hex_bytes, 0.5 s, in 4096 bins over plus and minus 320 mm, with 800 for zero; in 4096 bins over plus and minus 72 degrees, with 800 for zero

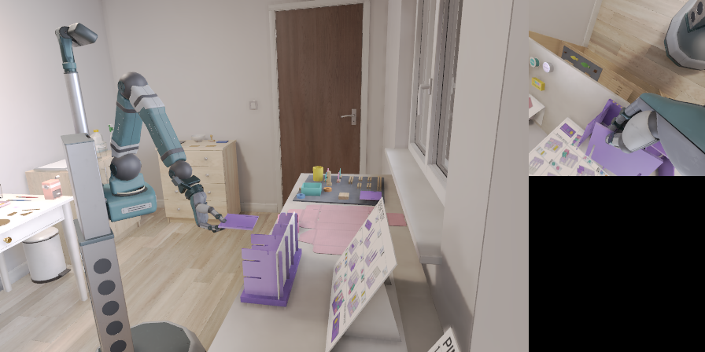R -155 449 1056, 84 14 -52, -21 97 -7, 0, tips 16 40 124, 22 54 125, 5 53 125. Base. Camera 669, -1 28 96, 100 5 0

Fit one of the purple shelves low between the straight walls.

8AD8C27A5796855823FFF80B8008018008008008008008008008007FE
